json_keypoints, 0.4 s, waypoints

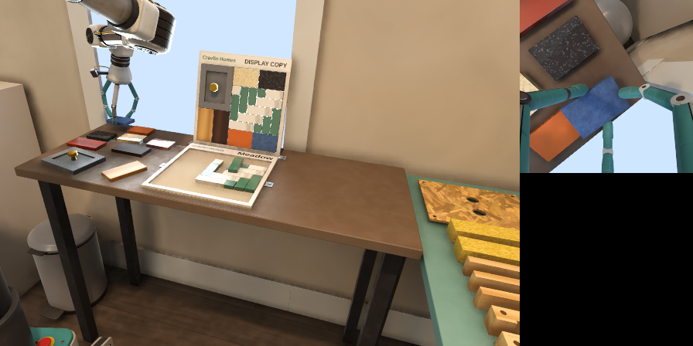R 690 -99 45, 10 22 -97, 98 12 13, 53, tips 0 -36 199, 23 13 198, -30 20 199. Base. Camera -523 -583 477, 88 -4 -47, -2 -100 5
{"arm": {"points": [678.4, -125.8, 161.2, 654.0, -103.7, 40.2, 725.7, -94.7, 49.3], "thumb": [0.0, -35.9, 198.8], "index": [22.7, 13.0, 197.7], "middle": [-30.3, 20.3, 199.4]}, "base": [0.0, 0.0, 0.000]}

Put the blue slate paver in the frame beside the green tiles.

{"arm": {"points": [615.6, -208.8, 163.6, 597.4, -185.7, 43.7, 654.5, -177.6, 50.7], "thumb": [0.0, -29.2, 197.7], "index": [23.3, 12.8, 197.7], "middle": [-24.3, 10.3, 197.4]}, "base": [0.0, 0.1, 0.000]}
